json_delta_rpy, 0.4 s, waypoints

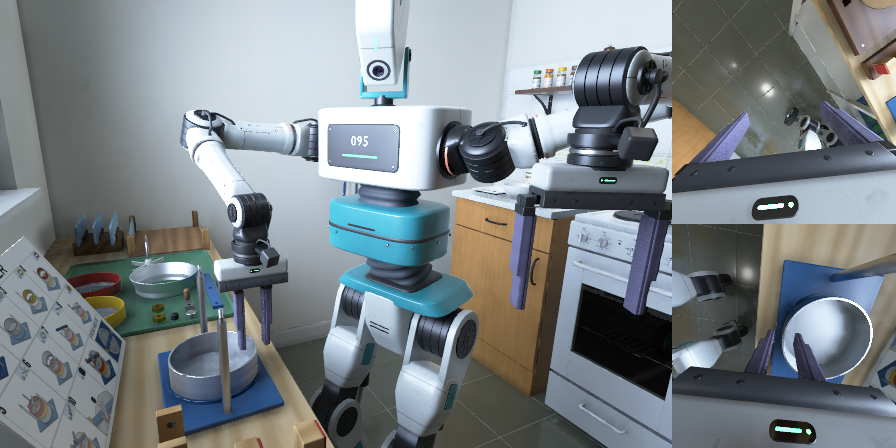R 412 -32 71, 1 -1 -100, 94 -34 1, 35. L 270 470 274, 0 0 -100, 64 -77 0, 128. Base. Camera 812 584 484, -69 -68 -24, -70 71 1

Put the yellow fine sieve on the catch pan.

{"right": {"position": {"x": 36.6, "y": -42.6, "z": 34.4}, "rotation": {"roll": 0.0, "pitch": 0.1, "yaw": -1.4}}, "left": {"position": {"x": -0.1, "y": -0.1, "z": 0.0}}}
